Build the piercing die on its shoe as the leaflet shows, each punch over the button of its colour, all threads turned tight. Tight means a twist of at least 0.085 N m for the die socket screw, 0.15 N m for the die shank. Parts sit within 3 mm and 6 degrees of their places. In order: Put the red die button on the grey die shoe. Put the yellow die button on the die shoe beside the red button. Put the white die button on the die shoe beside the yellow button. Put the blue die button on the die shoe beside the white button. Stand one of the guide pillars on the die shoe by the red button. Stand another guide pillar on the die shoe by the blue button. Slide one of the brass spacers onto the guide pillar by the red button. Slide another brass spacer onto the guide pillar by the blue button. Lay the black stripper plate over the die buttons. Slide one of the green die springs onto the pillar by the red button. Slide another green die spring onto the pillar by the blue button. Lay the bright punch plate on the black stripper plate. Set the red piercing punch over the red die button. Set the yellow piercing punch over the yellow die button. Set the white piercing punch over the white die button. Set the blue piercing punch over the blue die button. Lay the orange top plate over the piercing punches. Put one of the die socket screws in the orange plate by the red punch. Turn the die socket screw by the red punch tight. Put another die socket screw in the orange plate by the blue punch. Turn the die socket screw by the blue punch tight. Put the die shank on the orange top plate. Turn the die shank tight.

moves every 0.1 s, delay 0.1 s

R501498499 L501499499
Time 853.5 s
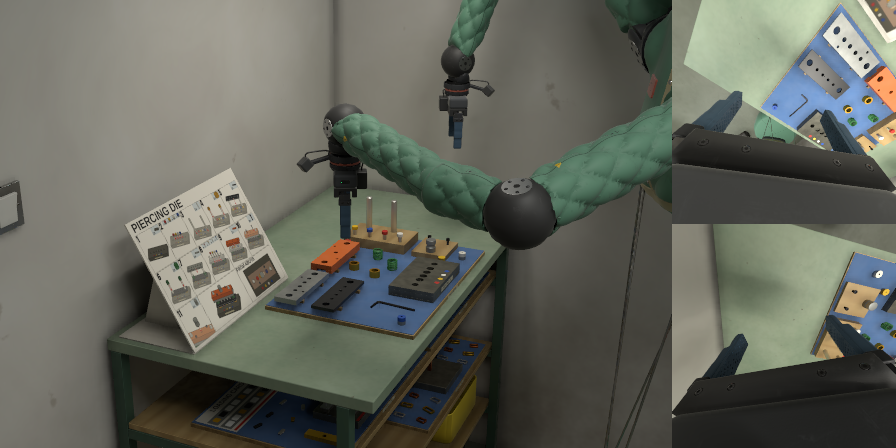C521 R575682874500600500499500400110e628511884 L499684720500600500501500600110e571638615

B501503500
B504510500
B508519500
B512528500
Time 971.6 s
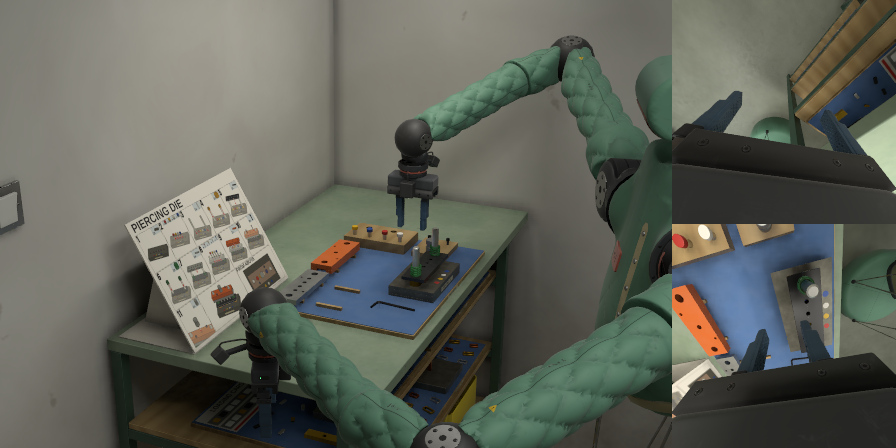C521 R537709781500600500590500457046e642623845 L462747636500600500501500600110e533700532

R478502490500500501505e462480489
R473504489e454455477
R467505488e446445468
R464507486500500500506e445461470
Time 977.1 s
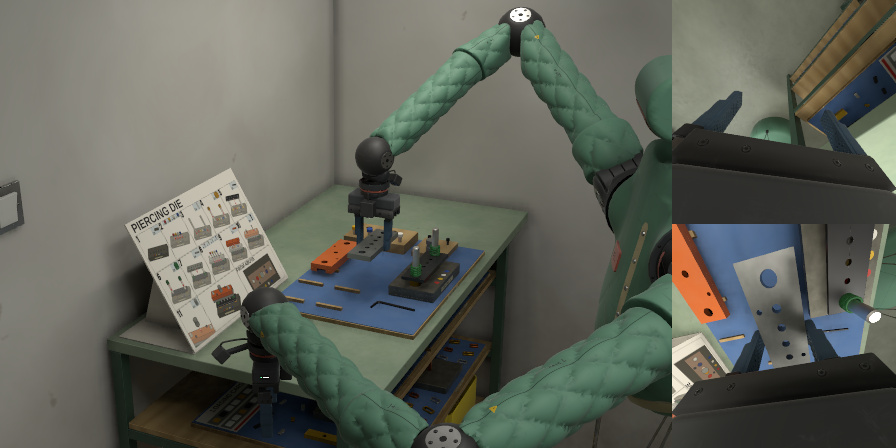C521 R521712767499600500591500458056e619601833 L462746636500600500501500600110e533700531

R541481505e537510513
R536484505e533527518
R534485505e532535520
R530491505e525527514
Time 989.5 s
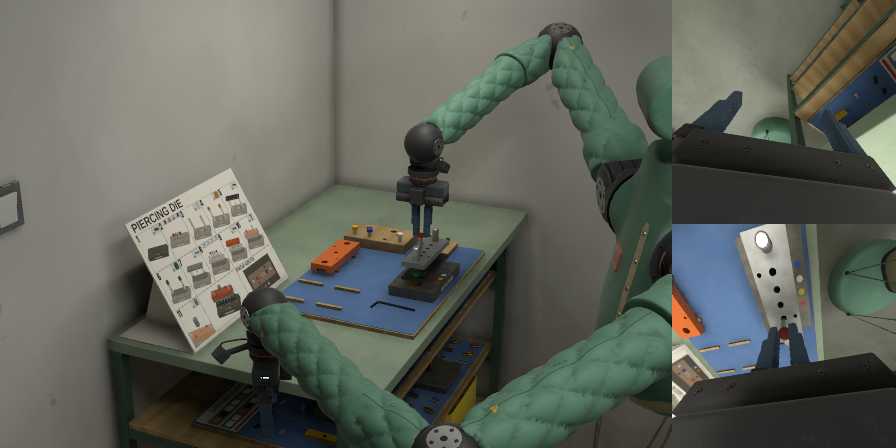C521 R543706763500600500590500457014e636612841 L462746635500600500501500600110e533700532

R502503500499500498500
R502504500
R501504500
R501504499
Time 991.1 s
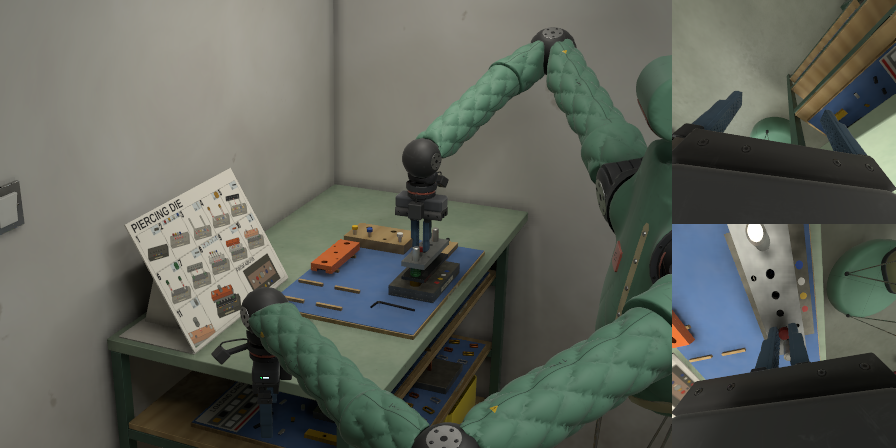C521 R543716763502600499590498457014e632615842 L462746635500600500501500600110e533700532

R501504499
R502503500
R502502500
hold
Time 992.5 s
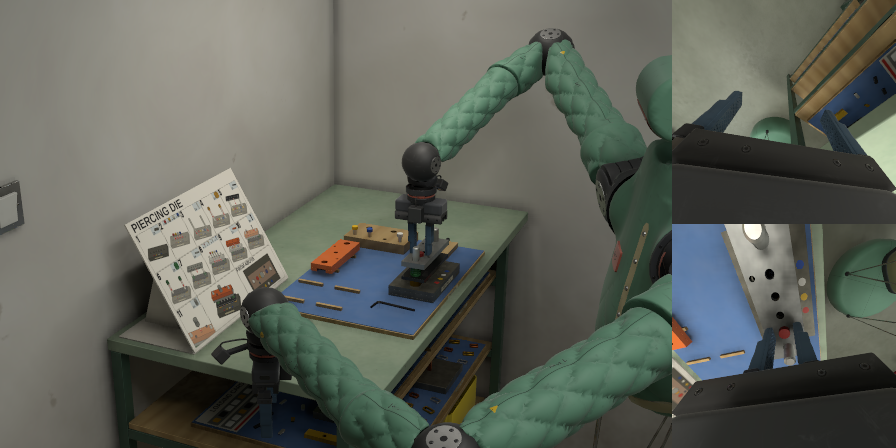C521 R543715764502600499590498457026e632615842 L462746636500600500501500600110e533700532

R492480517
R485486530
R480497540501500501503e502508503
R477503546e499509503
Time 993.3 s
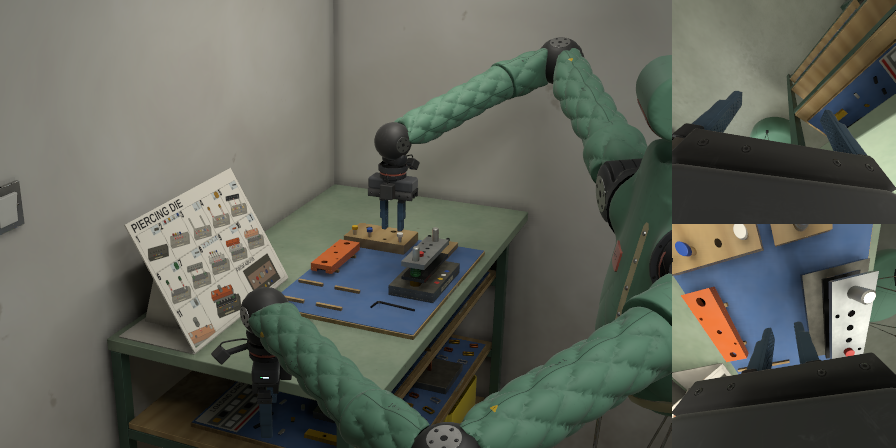C521 R526713796501600499590498457029e638622845 L462746635500600500501500600110e533700531

R476504549e486508501
R476504548501500501500
R476504548501500501503
R476504548
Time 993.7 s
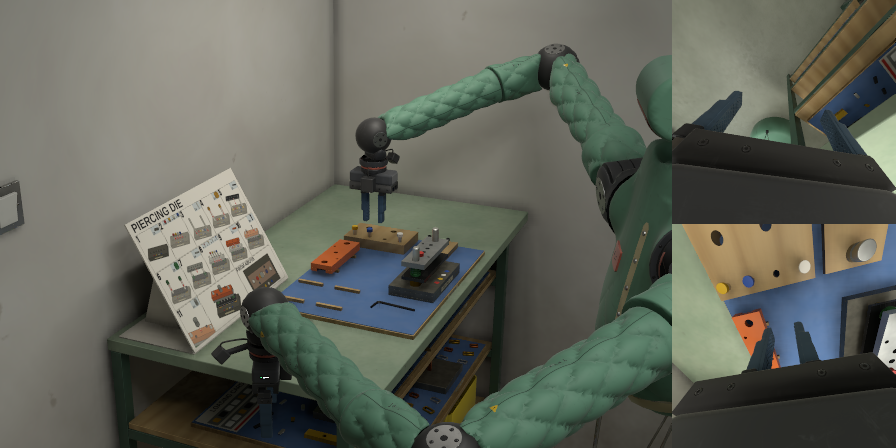C521 R516716818501600499590499457029e635627846 L462746635500600500501500600110e533700531

R478504545501500501500
R481508538
R486513529
R493513515
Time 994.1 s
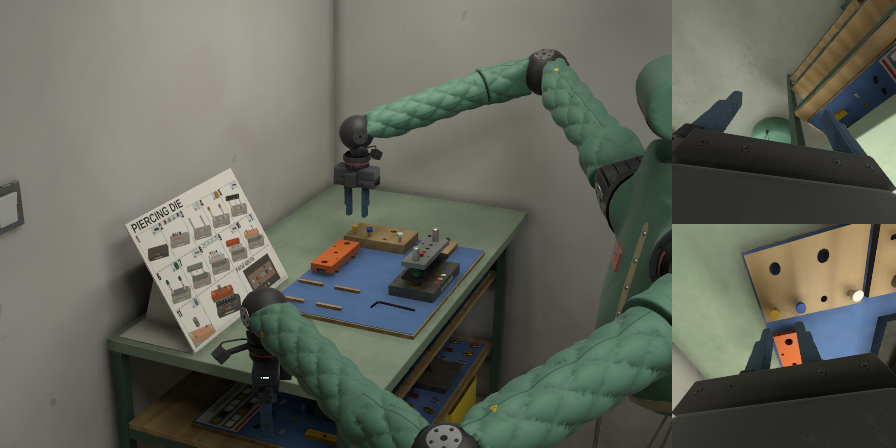C521 R508719833501600499590499457032e630628846 L462746636500600500501500600110e533700531

R499510505
R502505500
hold
hold
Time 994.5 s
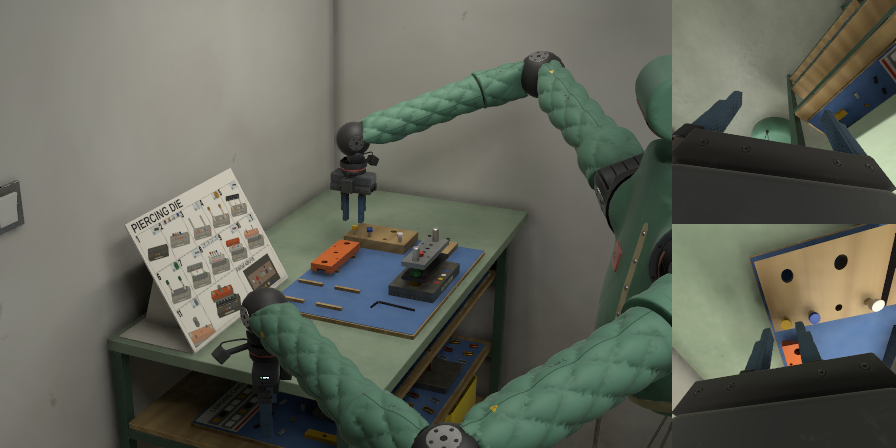C521 R506724836500600500590500457032e628630846 L462746635500600500501500600110e534700531

hold
hold
R503502499
R505507500
R505510500e491499498
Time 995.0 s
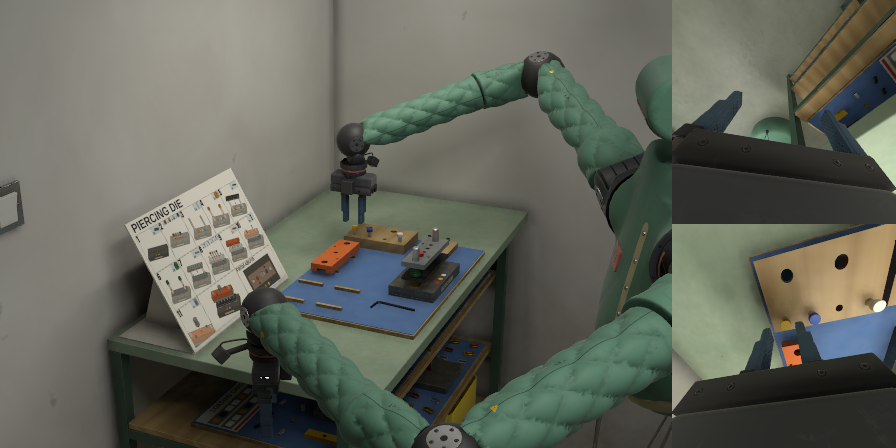C521 R507726836500600500590500457032e628631846 L462746635500600500501500600110e534700531

R504510499e488497497
R503505499
hold
hold
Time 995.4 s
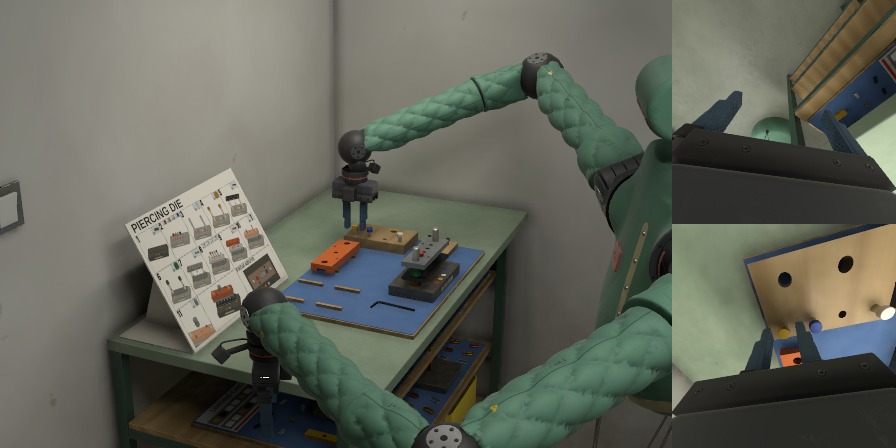C521 R507729836500600500590500457032e627631846 L462746635500600500501500600110e534700531

R502497499500500500468
hold
hold
hold
hold
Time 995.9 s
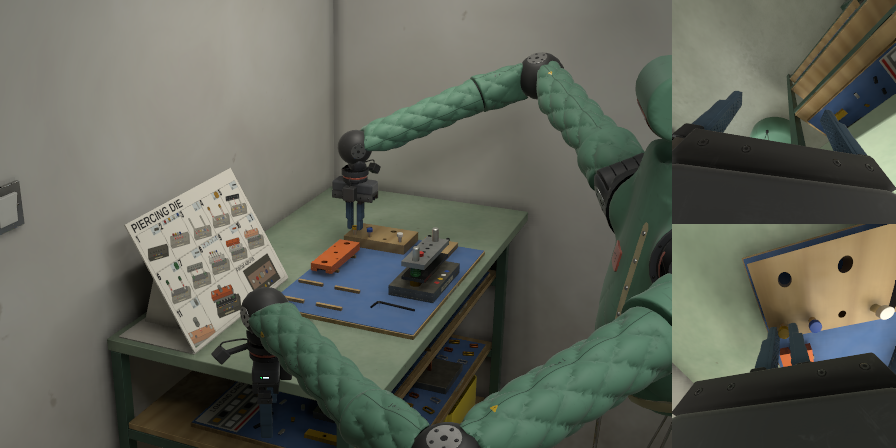C521 R508729836500600500590500457014e627631846 L462746635500600500501500600110e534700531

hold
R502493499
R502486499
R502476499
R503468497
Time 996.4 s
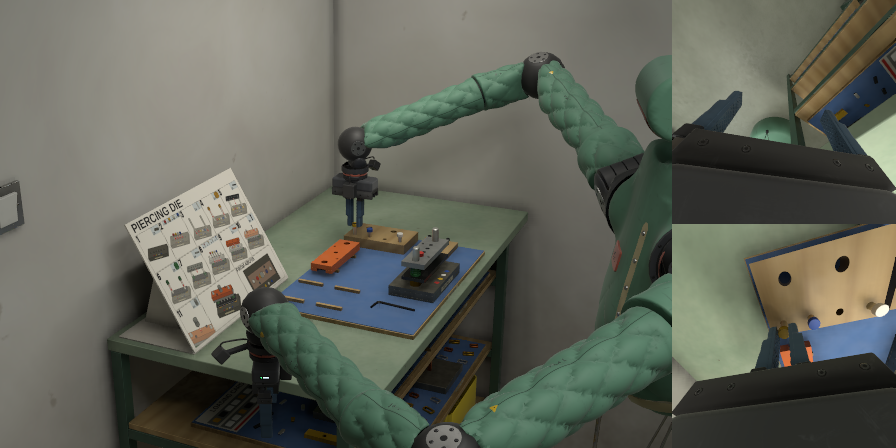C521 R507724836500600500590500457014e629630846 L462746636500600500501500600110e534700531

R509466488
R515468478
R521476467e508492499
R526483459e509489498
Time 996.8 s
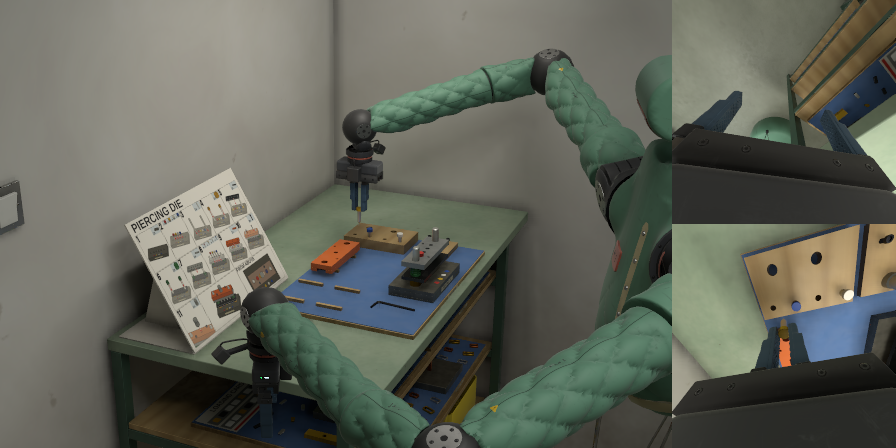C521 R512712827500600500590500457014e635628846 L462746635500600500501500600110e534700531

R528489456
R528490455
R528489454
R528489455e503489497
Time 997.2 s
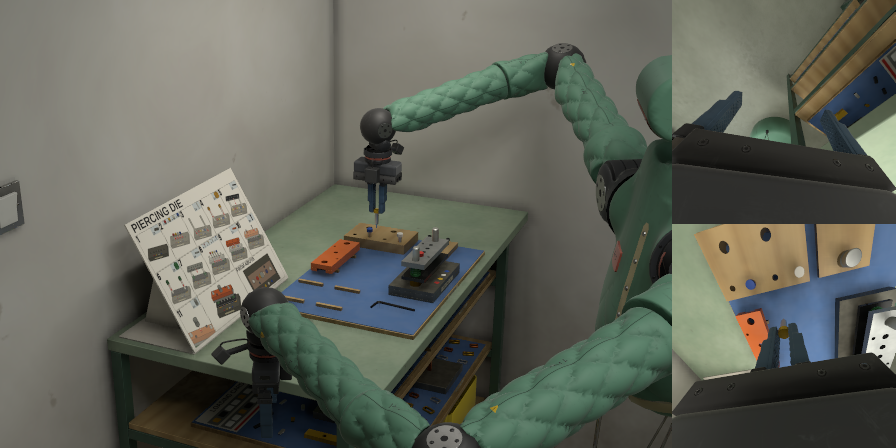C521 R523708808500600500590500457014e641624846 L462746635500600500501500600110e533700531

R528489454e500488496
R528489453e500489497
R528489455500500500500e498491497
R528489454e496490496
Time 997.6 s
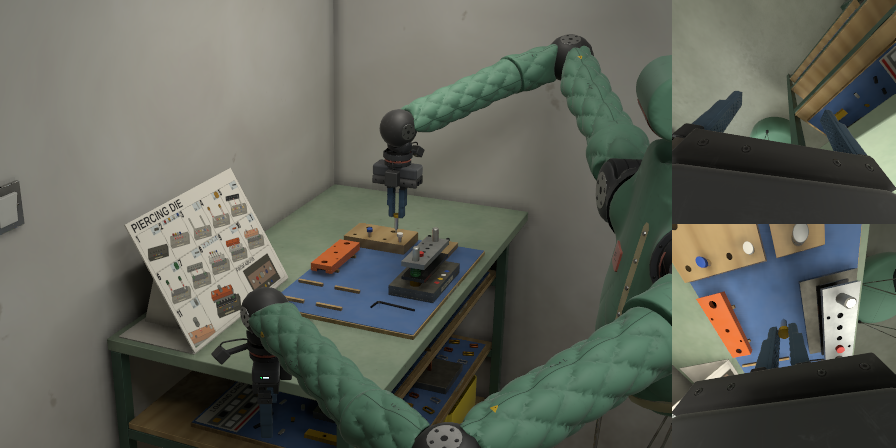C521 R534704789500600501590501457014e644618844 L462746635500600500501500600110e533700531

R527490456e493491496
R525492459e491492496
R520498466e489495498
R515506475e487499499
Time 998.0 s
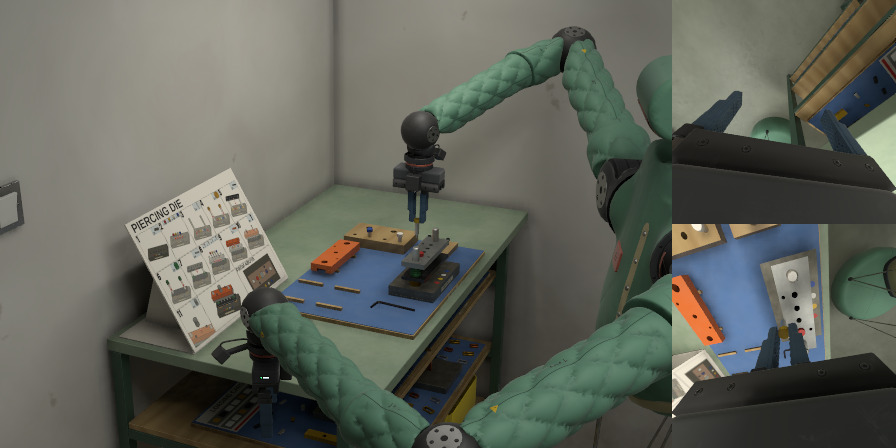C521 R544702772500600501590501457014e644614842 L462746635500600500501500600110e533700532

R508510486e486502500
R504510495e489504501
hold
R502500499
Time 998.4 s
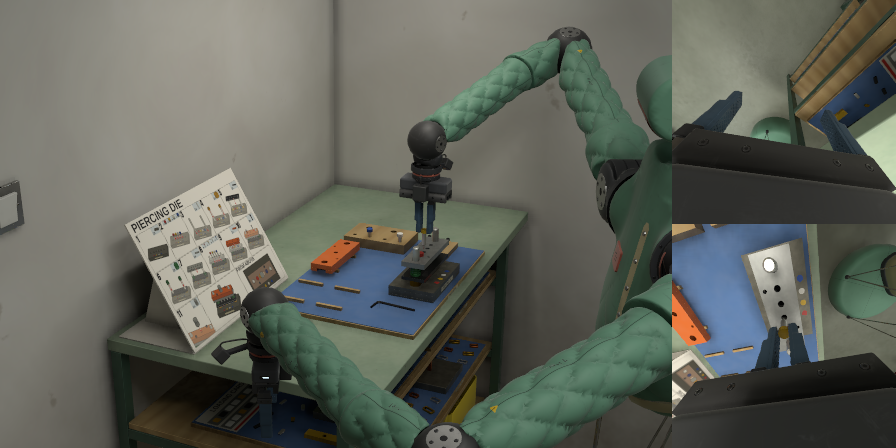C521 R546706768500600500590500457014e642615843 L462747636500600500501500600110e533700532

hold
hold
hold
hold
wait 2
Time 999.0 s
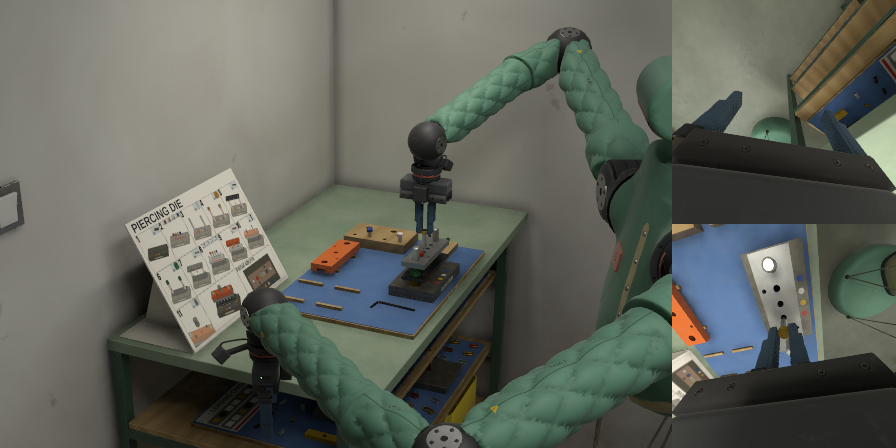C521 R546706768500600500590500457014e642615843 L462746635500600500501500600110e533700532

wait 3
R501499500
R501501500499500499500
R502503500
R502504500500500499500
R501504499
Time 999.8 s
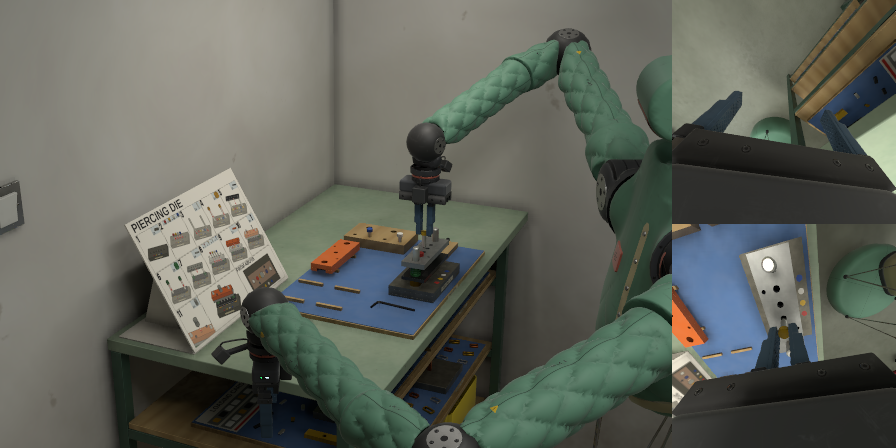C521 R546708768501600499590499457014e641616843 L462746636500600500501500600110e533700532

R501503499
R501503499
R502504500
R502504500
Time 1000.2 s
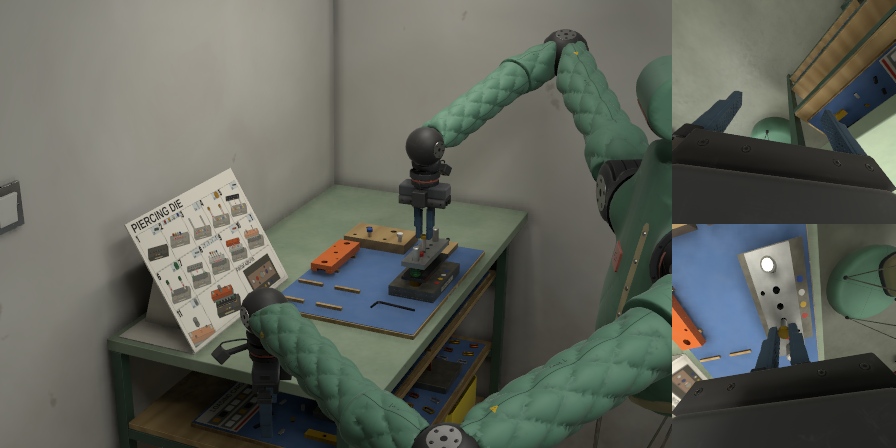C521 R546710768502600500590498457014e640617843 L462746635500600500501500600110e533700532

R502504500
R501504499
R501503499
R502503500
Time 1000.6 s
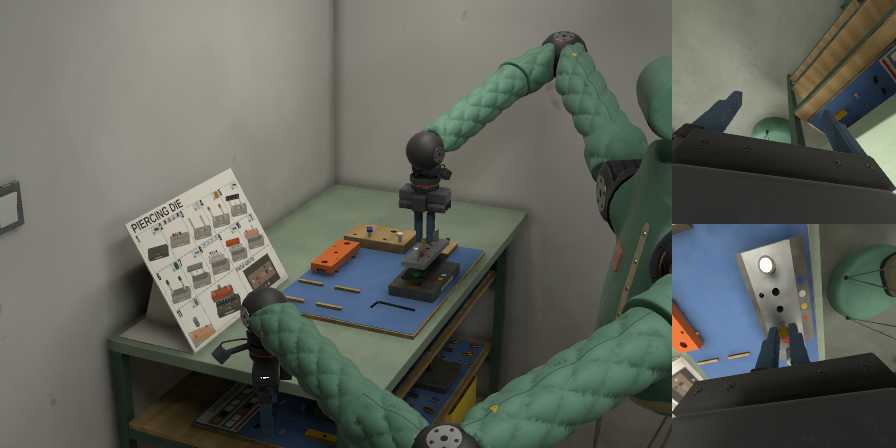C521 R546712768502600500590498457014e639617843 L462746635500600500501500600110e533700532

R502504500
R502504499
R501504499
R501504500
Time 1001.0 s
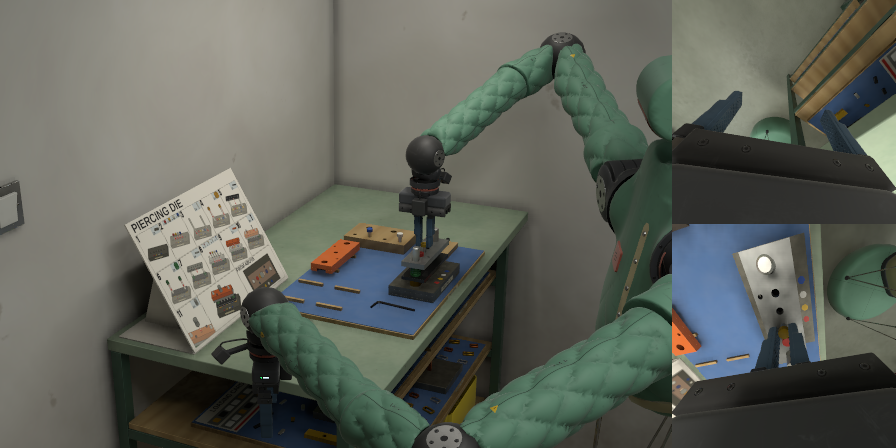C521 R546715768502600500590498457014e638618844 L462746635500600500501500600110e533700532

R501503500
R502503499
R502503499
R502502500
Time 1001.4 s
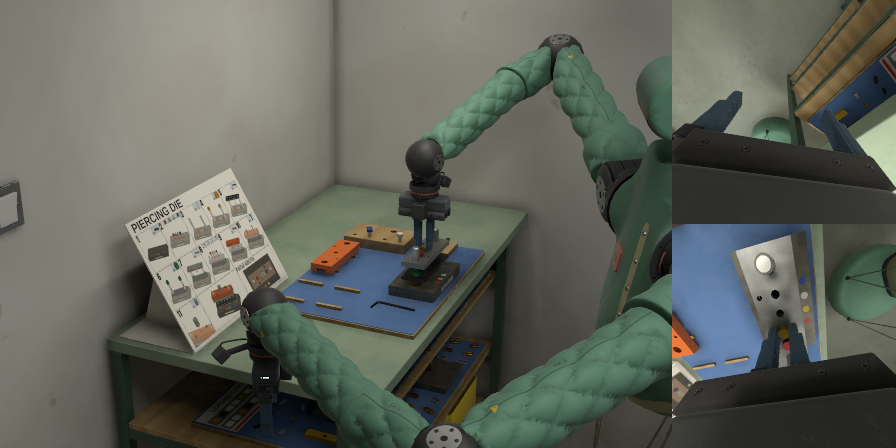C521 R546717768502600500590498457014e637619844 L462746635500600500501500600110e533700532

R501500500
hold
hold
R502498499500500500512
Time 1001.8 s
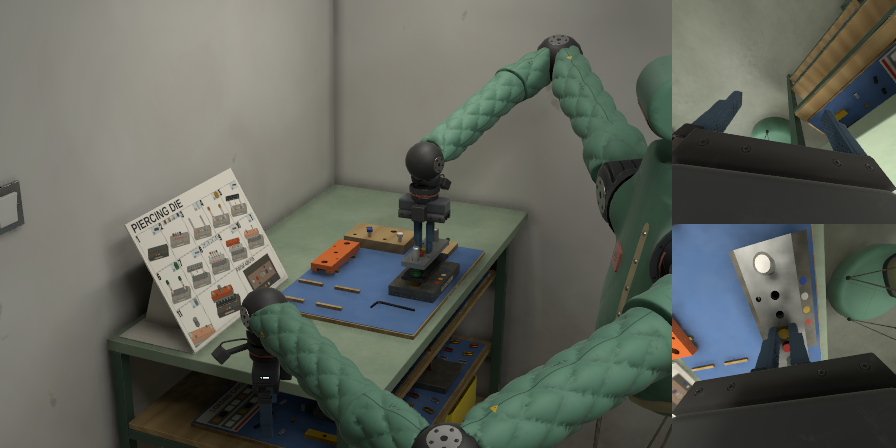C521 R546718768502600500590498457014e637620844 L462746635500600500501500600110e533700532

hold
hold
hold
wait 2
R501494500
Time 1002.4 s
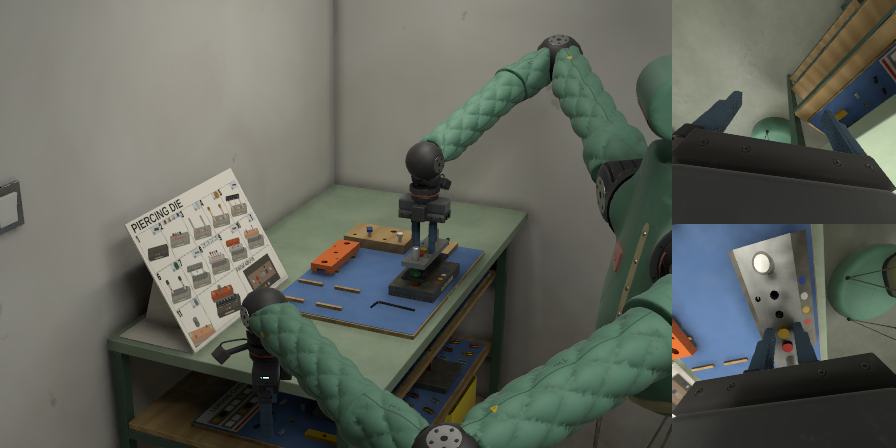C521 R546718768502600499590498457026e637620844 L462746635500600500501500600110e533700532

R501488502
R500482508
R498480517e509495499
R495488531e513499501
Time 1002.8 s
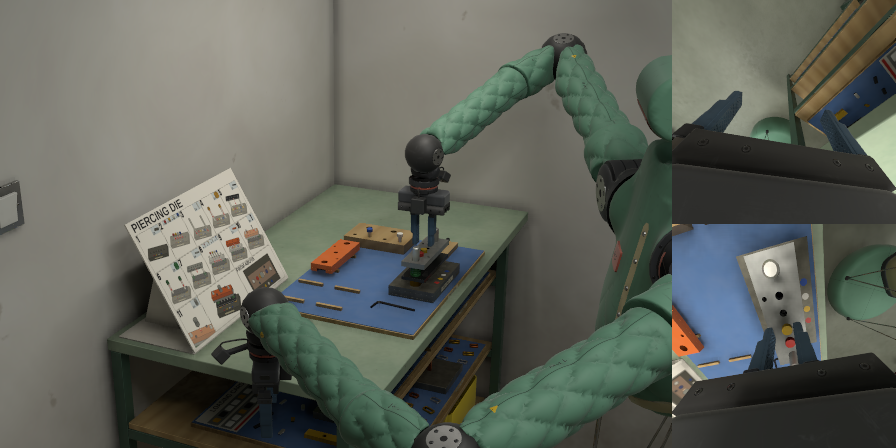C521 R545712772502600499590498457026e641618844 L462746635500600500501500600110e533700531

R493498543500500501503e514502501
R491505550
R491506553
R491507552
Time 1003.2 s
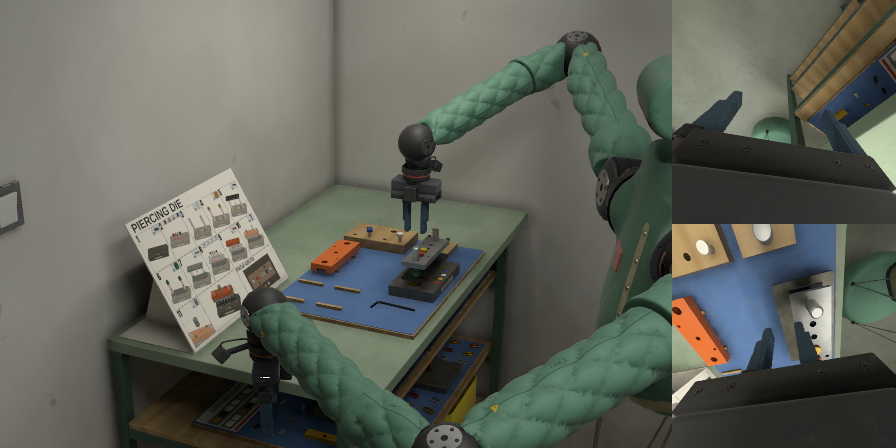C521 R541713792501600499590499457029e650617844 L462746636500600500501500600110e533700531

R491506551e501503501
R490506552502500501500
R491507549502500501503
R493511539
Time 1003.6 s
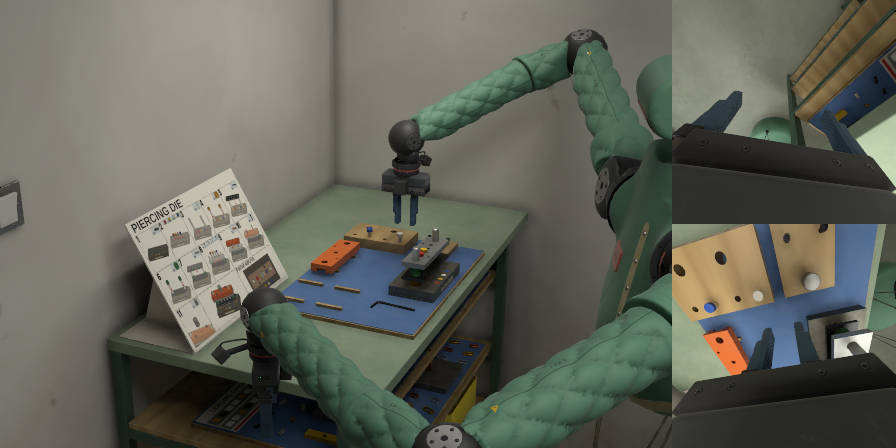C521 R537717814500600500590500457033e652617843 L462746635500600500501500600110e533700531

R495515528
R498515515
R500511505
R501504500
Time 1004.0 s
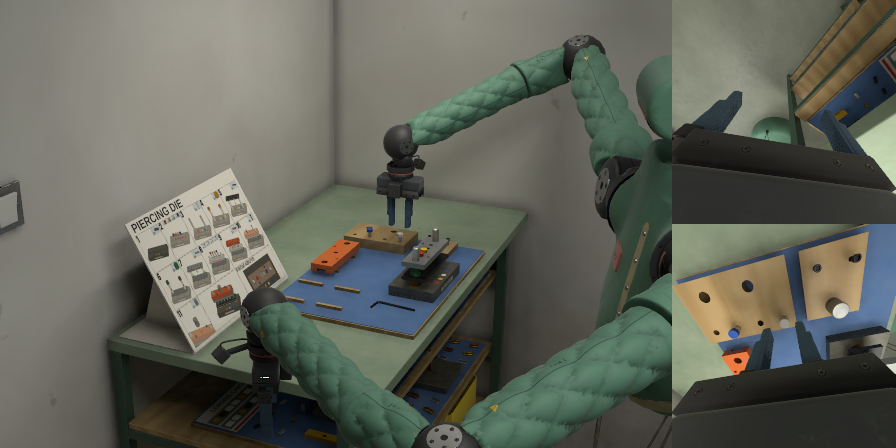C521 R535723822500600500590500457032e651620845 L462746636500600500501500600110e533700531

hold
hold
hold
hold
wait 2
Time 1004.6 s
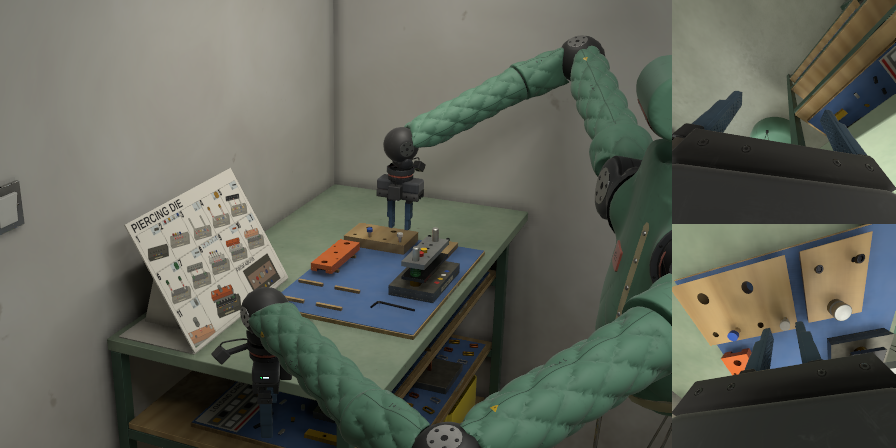C521 R535724822500600500590500457032e651620845 L462746636500600500501500600110e533700531

R500498499
hold
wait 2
R502503499
R503508498
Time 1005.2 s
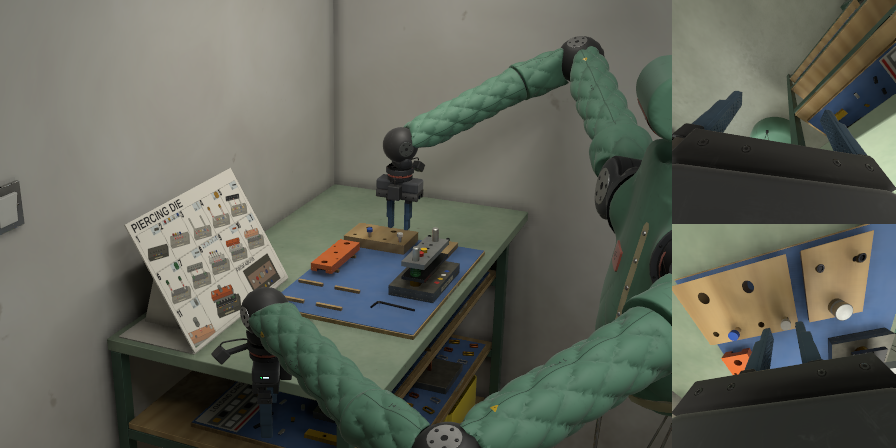C521 R535725822500600500590500457032e651621845 L462746635500600500501500600110e533700531

R502511498
R502510499
R502506500
hold
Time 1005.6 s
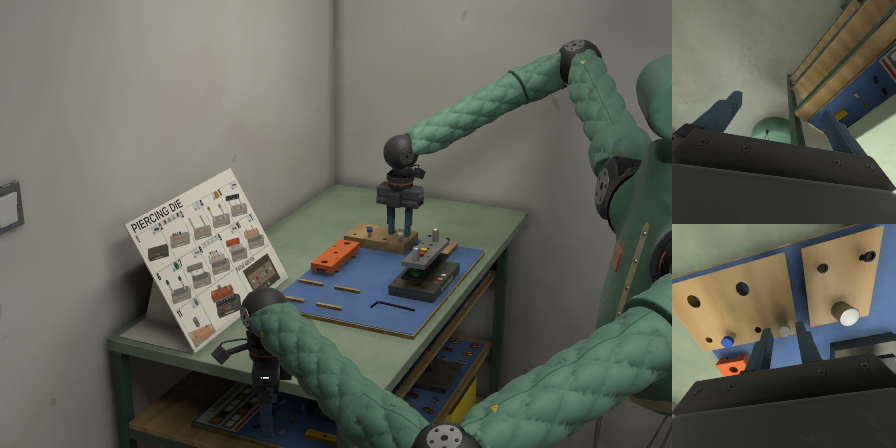C521 R536729822500600500590500457032e650623846 L462746636500600500501500600110e533700531

R501498499
R501497499500500500468
hold
hold
hold
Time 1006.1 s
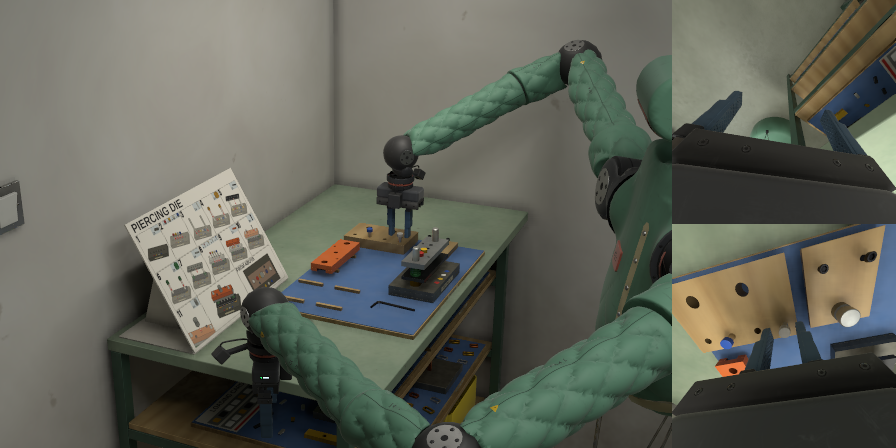C521 R535729822500600500590500457017e650623846 L462746635500600500501500600110e533700531

hold
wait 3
R501494499
R501488499e496500500
R501479499e499496499
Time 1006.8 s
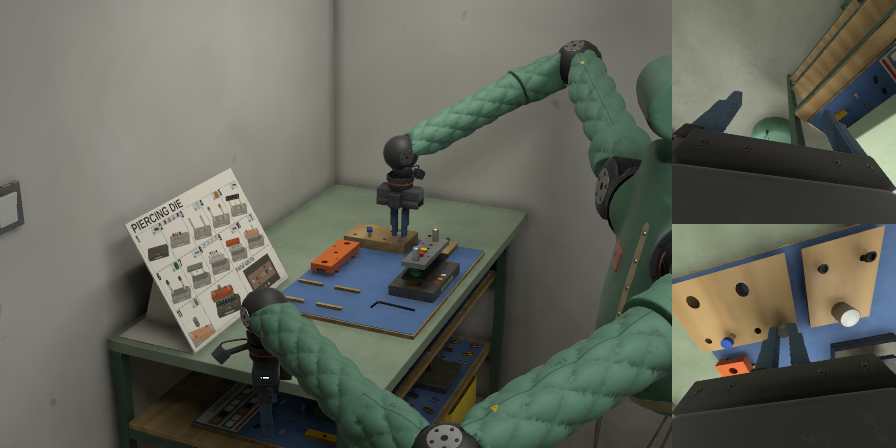C521 R535728822500600500590500457015e650622845 L462746636500600500501500600110e533700531

R502471497
R504465489
R507464478
R510472466
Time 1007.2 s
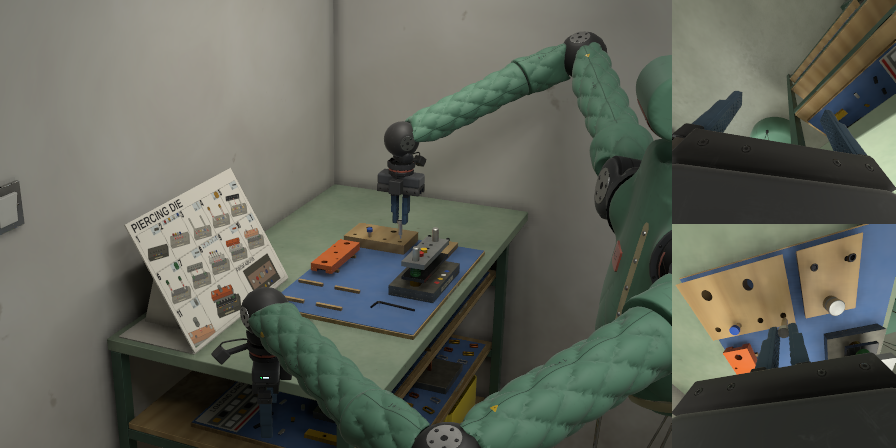C521 R536716819500600500590500457015e653615843 L462746635500600500501500600110e533700531

R513480458e496495498
R514484453e494496499
R514485452e493498500
R514485452e490500500
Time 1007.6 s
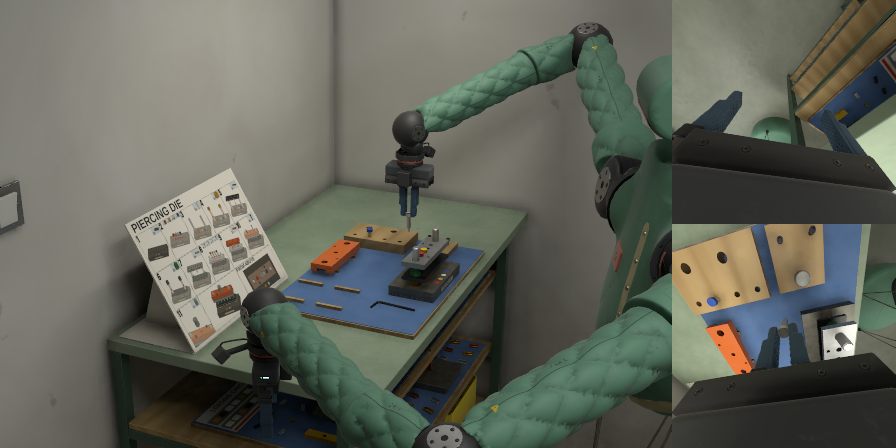C521 R541708802500600501590500457015e654610841 L462746635500600500501500600110e533700531

R514485452
R513486455
R513488458
R511497468
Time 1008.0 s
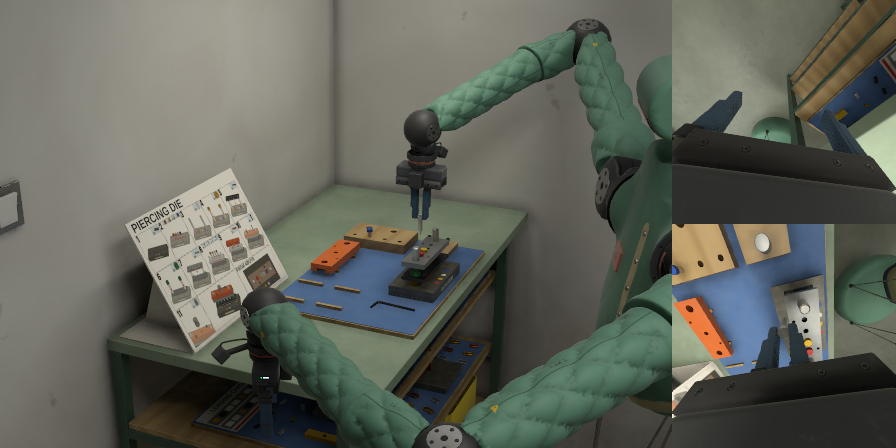C521 R546703782500600501590500457015e651609840 L462746635500600500501500600110e533700532

R508505477e483504502
R504509487
R502508495
hold
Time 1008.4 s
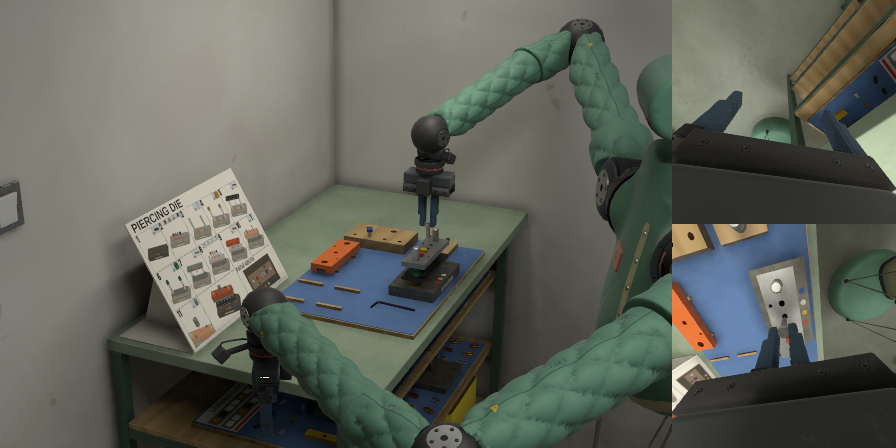C521 R548705774500600500590500457014e648610841 L462746636500600500501500600110e533700532

hold
R501498499
hold
hold
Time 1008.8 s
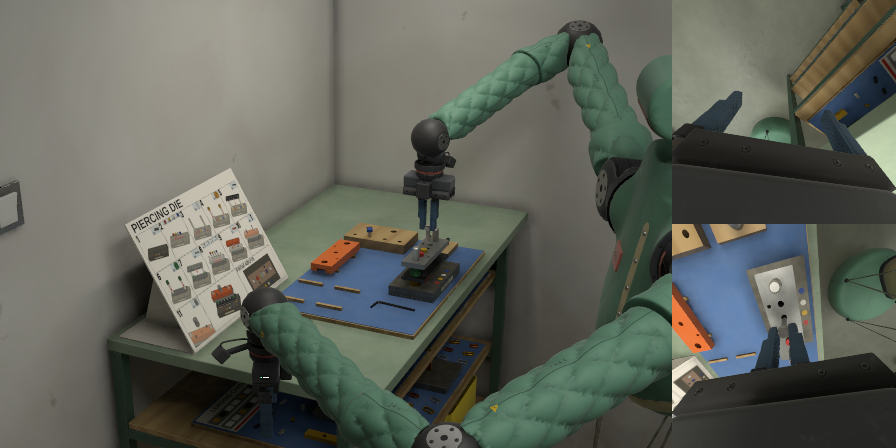C521 R548706773500600500590500457014e647610841 L462746635500600500501500600110e533700531

hold
hold
hold
R502498499
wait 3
R501499499501500501500
